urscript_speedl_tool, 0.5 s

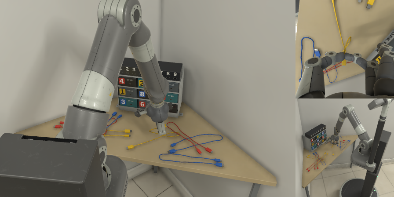R 48 879 985, 7 97 22, -22 -20 95, 0, tips 0 -11 158, 30 101 173, 0 7 161, -30 100 173. Base. Camera 955, 0 59 81, 100 1 0

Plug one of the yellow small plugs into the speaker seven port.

speedl(in_tool([-0.074, 0.073, 0.059, 0.08, 0.15, -1.46]), a=5)
rq_move(255)
set_thumb([0.000, 0.004, -0.003])
set_index([0.000, -0.007, 0.003])
set_middle([0.000, -0.006, -0.005])
set_ring([0.000, -0.005, 0.002])
set_base([0.000, 0.000, 0.000])
